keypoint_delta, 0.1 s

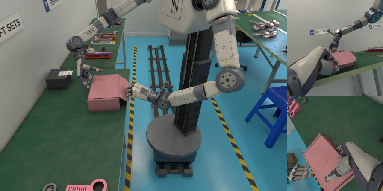R -265 569 903, 83 51 -21, -54 66 -52, 72, tips 16 -12 123, 15 106 124, 7 43 74, -10 40 66, -21 39 59. L -75 625 886, -62 52 59, 67 74 5, 0, tips 15 -38 124, 16 -56 125, 6 -43 74, -10 -40 66, -22 -39 59. Camera 671, 0 60 80, 100 0 0

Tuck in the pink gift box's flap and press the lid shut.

R501500500497503498503497502t500500500i500498501m500500500r500499500l500500500 L510496500492494500494492500t500500500i499501500m500500500r500500500l500500499
